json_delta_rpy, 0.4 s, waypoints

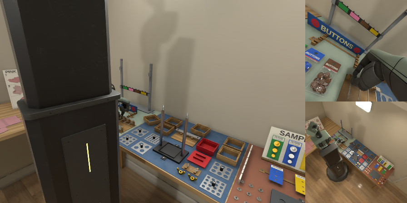R 273 -408 44, 0 1 -100, 4 -100 0, 0, tips 20 43 148, 22 69 150, 8 52 86, -13 48 76. Base. Camera -619 157 552, 67 -65 -36, -68 -73 4

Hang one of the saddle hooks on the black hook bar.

{"arm": {"position": {"x": 4.4, "y": -4.3, "z": 29.0}, "thumb": {"thumb_x": 1.7, "thumb_y": 12.3, "thumb_z": -4.0}, "index": {"index_x": 1.7, "index_y": -11.7, "index_z": -3.9}, "middle": {"middle_x": 0.0, "middle_y": 0.3, "middle_z": -5.3}, "ring": {"ring_x": 0.0, "ring_y": 0.7, "ring_z": -4.2}}, "base": {"forward": 0.1, "left": 0.0, "turn_left": 0.0}}
